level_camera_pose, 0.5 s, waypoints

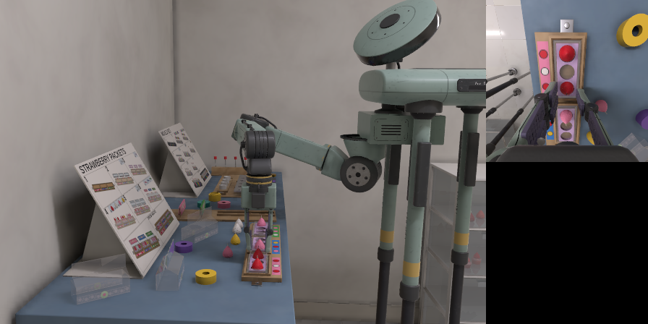R 40 388 1110, 0 100 0, -100 0 6, 33. Base. Camera 447, 0 16 99, 100 -1 0
R510597527500600500400500506033 B500500500

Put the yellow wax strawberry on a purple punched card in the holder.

R509581531500600500405500531045
